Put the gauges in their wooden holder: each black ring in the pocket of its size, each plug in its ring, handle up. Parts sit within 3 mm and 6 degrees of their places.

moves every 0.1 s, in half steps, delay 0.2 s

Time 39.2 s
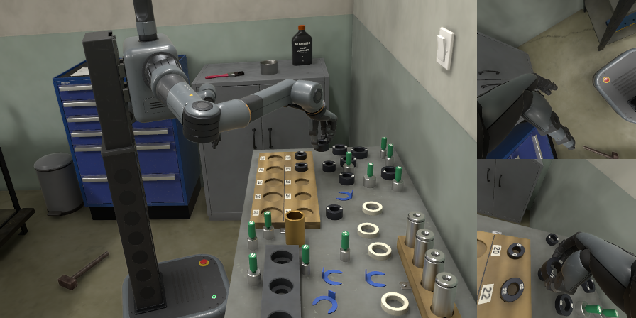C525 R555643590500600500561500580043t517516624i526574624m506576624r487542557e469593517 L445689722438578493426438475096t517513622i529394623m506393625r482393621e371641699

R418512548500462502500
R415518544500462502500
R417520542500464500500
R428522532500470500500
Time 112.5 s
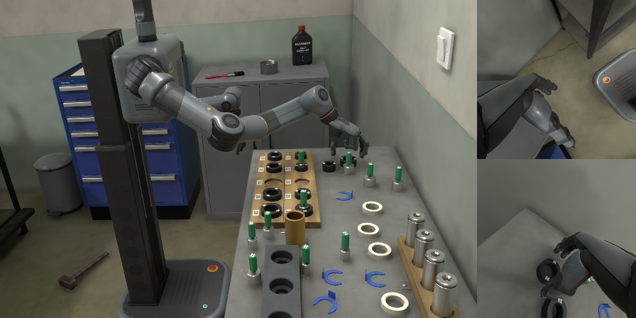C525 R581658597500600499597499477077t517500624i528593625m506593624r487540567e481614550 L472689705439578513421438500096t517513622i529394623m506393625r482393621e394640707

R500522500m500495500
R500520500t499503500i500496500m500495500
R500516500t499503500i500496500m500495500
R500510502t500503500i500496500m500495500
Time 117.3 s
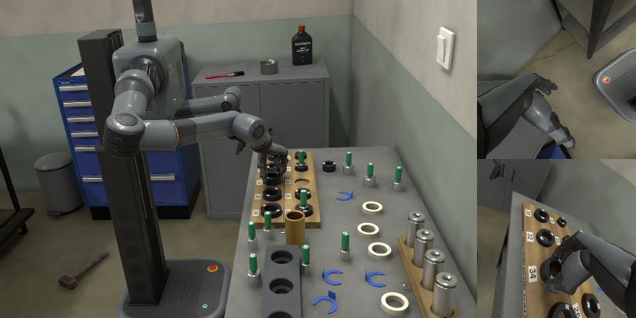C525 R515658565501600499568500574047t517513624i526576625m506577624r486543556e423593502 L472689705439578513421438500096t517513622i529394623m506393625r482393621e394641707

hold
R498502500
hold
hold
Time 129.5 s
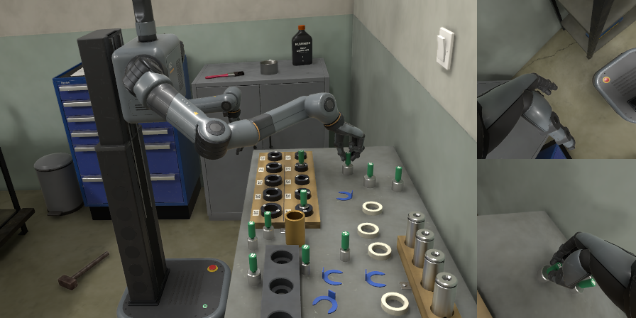C525 R578654582501600499596500529009t517531624i524558625m506556625r487540562e473612535 L472689705439578513421438500096t517513622i529394623m506393625r482393621e394640707

R438456464500490498500t503524491i499487495m500487494
R419462453500486498500t503526490i499486494r500501498
R410468446500484500500m500487493
R407476444500484500500i499487495r500501499
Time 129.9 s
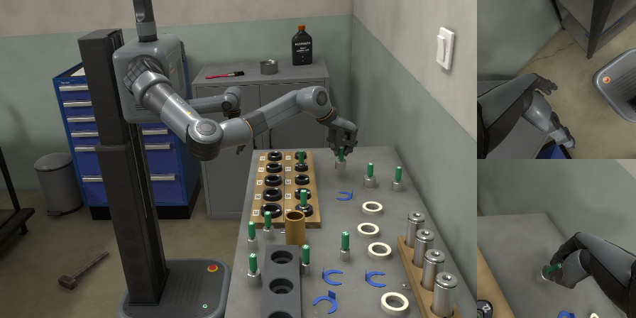C525 R569646576502600499594498534009t517532624i524557625m506556625r487540559e468609527 L472689706439578513422438500096t517513622i529394623m506393625r482393621e394640707

R407480442502484500500r500501499
R407482444502482500500
R405484445500482500500
R403488445500482500500r500501499
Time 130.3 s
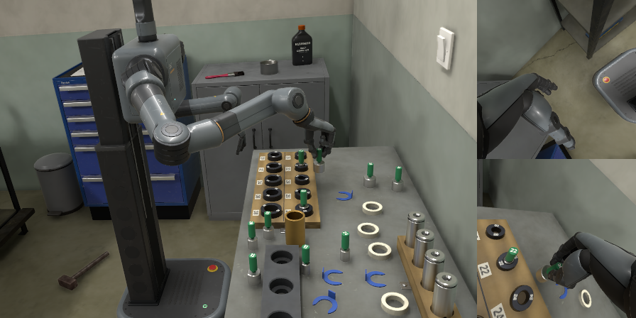C525 R549641564503600500589497545008t517532623i524557625m506556625r487542557e450604512 L472689705439578513422438500096t517513622i529394623m506393625r482393621e394640707

R405492445500484500500
R419496453500486500500
R432500459500488502500e434406491 Le498500500
R438504464502488502500e443430500 Le500500502
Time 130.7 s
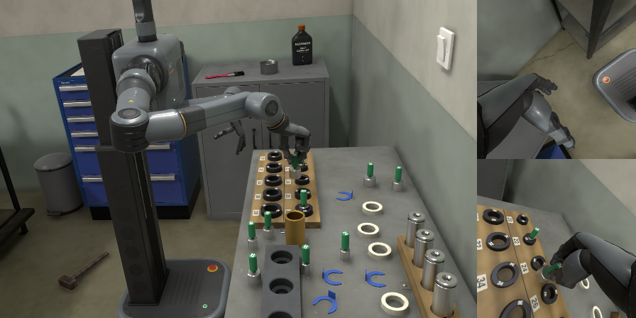C525 R529639552505600500583496556008t517532623i524557625m506556625r486543556e428590502 L472689705439578513422438500096t517513622i529394623m506393625r482393621e394640707

R443508468500490500500e442478504 Le502500502
R449512471500492500500e444516504
R464514477500494500500e462518503
R482514486
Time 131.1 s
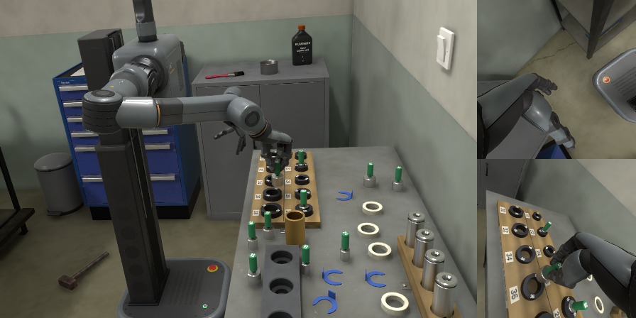C525 R516641545505600500578496562008t517532623i524557625m506556625r486543556e414577502 L472689705438578513422438500096t517513622i529394623m506393625r482393621e394640707

hold
R500500500
hold
hold
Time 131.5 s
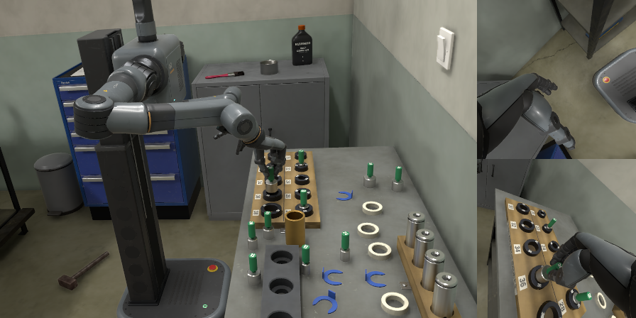C525 R513643542505600501577495564008t517532623i524557625m506556625r486543556e408580502 L472689705439578513421438500096t517513622i529394623m506393625r482393621e394640707

R500500500
R500504502498500498500
R500508502m500486492
R500512502
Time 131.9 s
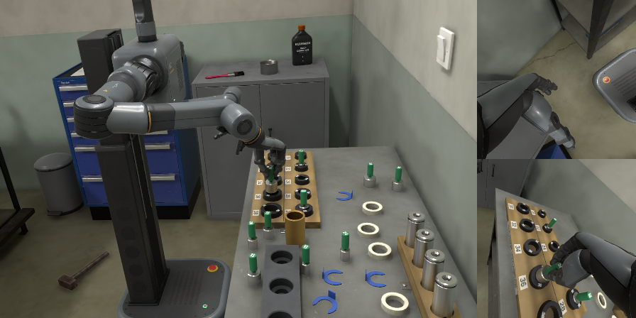C525 R513643542505600501577496564008t517532623i524557625m506556625r486543556e408580502 L472689705439578513421438500096t517513622i529394623m506393625r482393621e394640707

R500514502
R500516500
R498520500
R498526500
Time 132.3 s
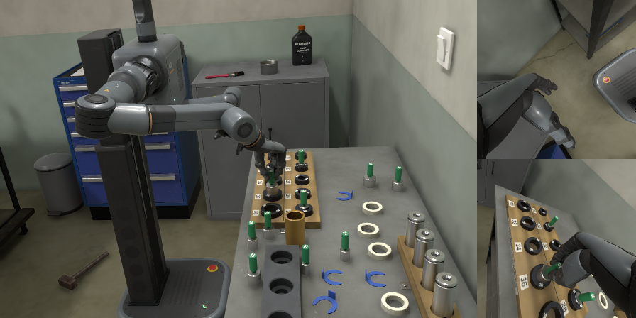C525 R513646543506600500577496564008t517532623i524557625m506556625r486543556e409580502 L472689705439578513421438500096t517513622i529394623m506393625r482393621e394640707

R498530498
R498528498
R498522500
R498516500
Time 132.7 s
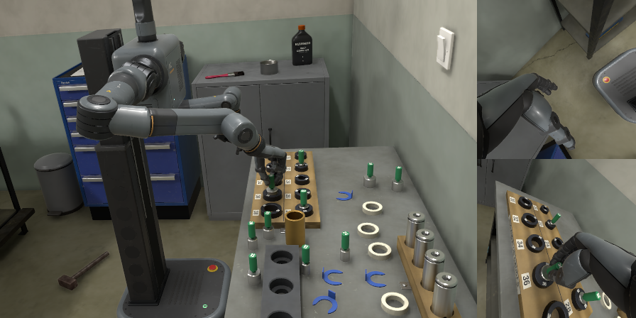C525 R513650543506600500577496564008t517532623i524557625m506556624r486543556e410580502 L472689705439578513421438500096t517513622i529394623m506393625r482393621e394640707

hold
hold
R498508498t502519494i499490497m500489495
R498500500t501507498i500497499m500496498
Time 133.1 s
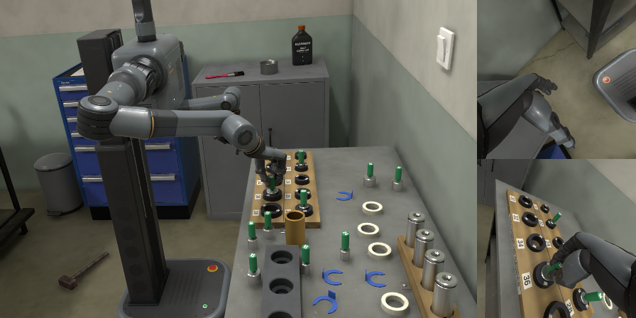C525 R513651543507600499577495564008t517532623i524557625m506556624r486543556e410581502 L472689706439578513421438500096t517513622i529394623m506393625r482393621e394640707

R498500500t500499500i500501500m500501500
R498498500t500499500
R498484498t500499500i500502500m500502500
R497470496t500498500i500502500m500502500
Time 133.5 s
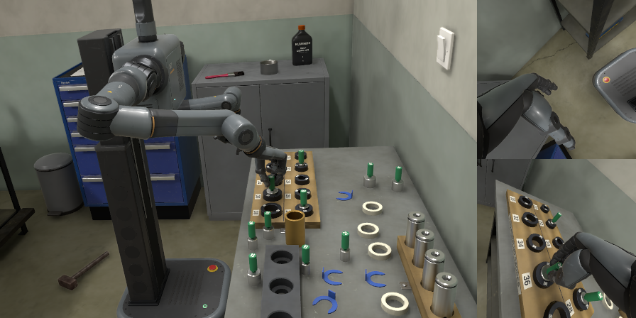C525 R513651543506600500577496564011t517530624i525559625m506557625r486543556e410581502 L472689705439578513422438500096t517513622i529394623m506393625r482393621e394641707

R498454484500496500500t500495499i501507499m500507499r500499502
R495448466500492500500t500490500i501513499m500514499r500499505
R493458436500484502500t500489500i502516498m500516499r500498506
R490474411499478504500t500494500i501509500m500510500r500498506
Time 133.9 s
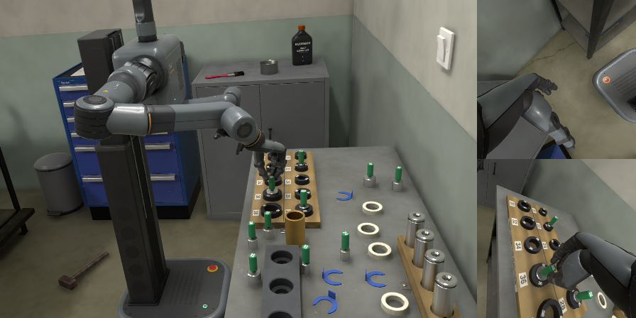C525 R513643540506600500576496565020t517527623i525564625m506563624r487542557e408580502 L472689706439578513421438500096t517513622i529394623m506393625r482393621e394640707

R488490399499474506500t500498500r500499505
R487504395501474506500i500499501m500500501r500500504e518508498
R488514399501474504500
R488518403499474504500i500499500
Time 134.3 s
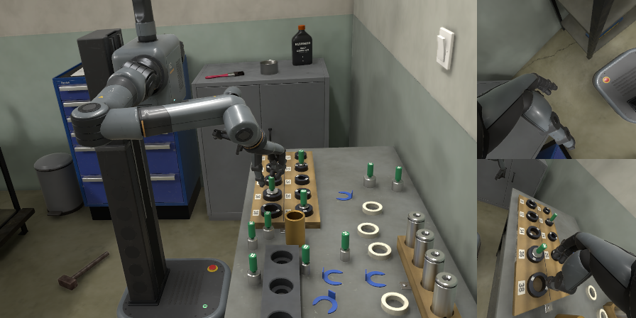C525 R510639522504600500564497577040t517519623i526576624m506575624r487540565e406585503 L472689705439578513421438500096t517513622i529394623m506393625r482393621e394640707

R491520419497478505500
R493522436497484505500
R494520460498490502500
R497514480
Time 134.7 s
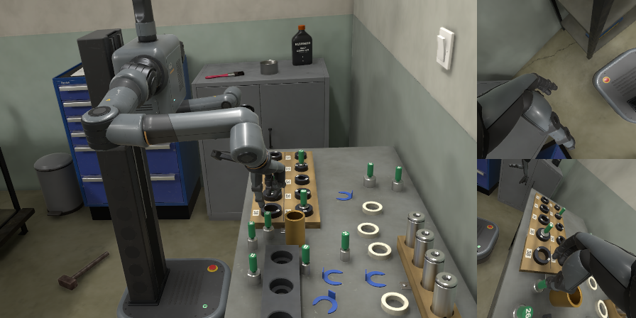C525 R508643502501600500550499587039t517519623i526575625m506575625r487540566e412587502 L472689705439578513421438500096t517513622i529394623m506393625r482393621e394641707

R499508494498498500500
R500502498
hold
hold
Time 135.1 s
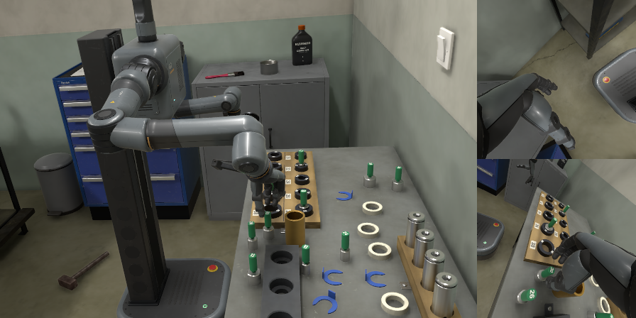C525 R507645498501600500547500588039t517519623i526575625m506575625r487540566e415589502 L472689705439578513421438500096t517513622i529394623m506393625r482393621e394641707

hold
hold
R500500500
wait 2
R502514500t500505500i500495500m500494500
R502528502
R500534502i500495500m500494499
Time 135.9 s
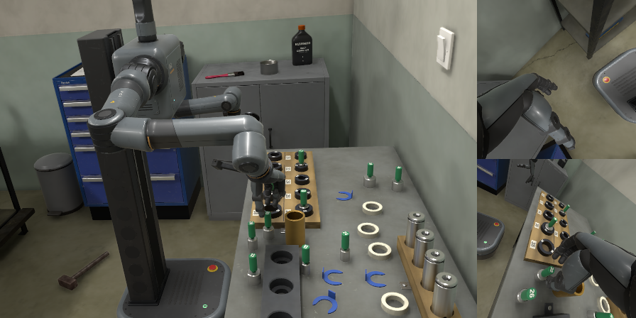C525 R507646498501600500547500588039t517519623i526574625m506575625r487540566e415589502 L472689705439578513421438500096t517513622i529394623m506393625r482393621e394641707

R500530502t500504500i500495500m500494499
R500520500i500495500m500495500
R498514500t500504500i500495500m500496500
Rt500504500i500495500m500496500
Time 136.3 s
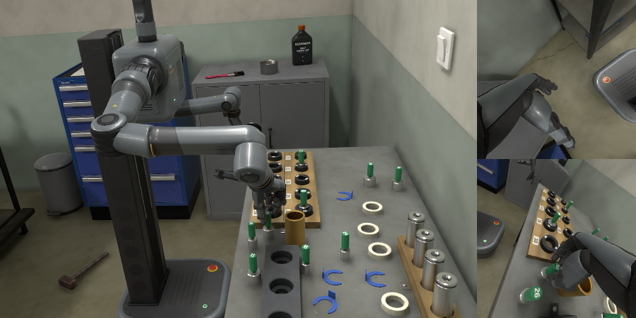C525 R508652498501600500547500588026t517525623i525568625m506566624r487540566e416593503 L472689705439578513421438500096t517513622i529394623m506393625r482393621e394641707

R500502502t500504500i500495500m500495500
Rt500504500i500495500m500495500
Rt500504500i500495500m500495500
Rt500504500i500495500m500495500
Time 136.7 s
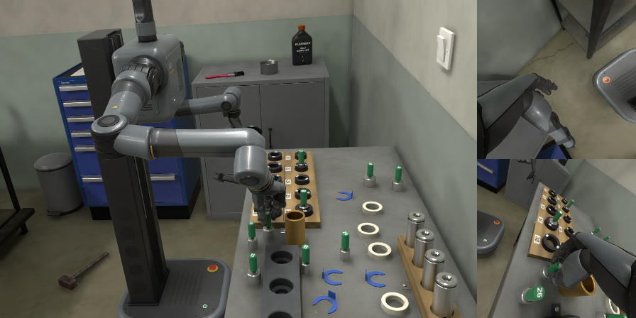C525 R508654498501600500547500588016t517529624i525561625m506561625r487540566e416594503 L472689705439578513421438500096t517513622i529394623m506393625r482393621e394641707

Rt500504499i500498499m500498499
Rt501514496i500494498m500495497r500500498
Rt502523492i499490496m500491495r500500497
Rt503525490i499488495m500489494
R500496500t503525490i499486495m500487494r500500497e502490498
